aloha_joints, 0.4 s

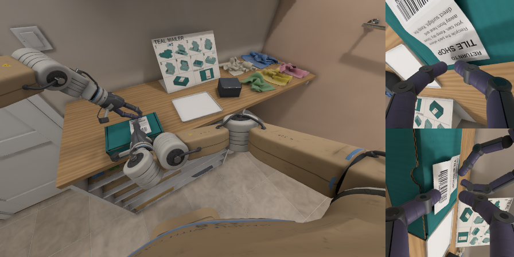R joints 65 -7 -88 96 -22 -95 106, 456 83 100, 90 15 -42, 41 7 91, 22, tips 0 -19 146, 0 19 147. L joints 102 15 -113 56 -45 35 37, 563 96 90, 14 -53 -84, 38 81 -45, 7, tips 0 13 147, 0 -10 147. Torso joints 465. Base. Camera 98 -21 482, 63 -19 -76, -28 -96 0
[1.786, 0.255, -1.977, 0.976, -0.782, 0.609, 0.644, 0.06, 0.000, 0.013, 0.147, 0.000, -0.010, 0.147, 1.130, -0.127, -1.535, 1.678, -0.389, -1.663, 1.850, 0.17, 0.000, -0.019, 0.146, 0.000, 0.019, 0.147, 0.465, 0.000, 0.000, 0.000]

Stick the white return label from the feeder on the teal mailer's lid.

[1.812, 0.367, -1.889, 1.245, -0.824, 0.456, 0.729, 0.17, 0.000, 0.027, 0.151, 0.000, -0.010, 0.147, 1.129, -0.128, -1.535, 1.683, -0.390, -1.669, 1.850, 0.17, 0.000, -0.020, 0.145, 0.000, 0.020, 0.146, 0.465, 0.000, 0.000, 0.000]
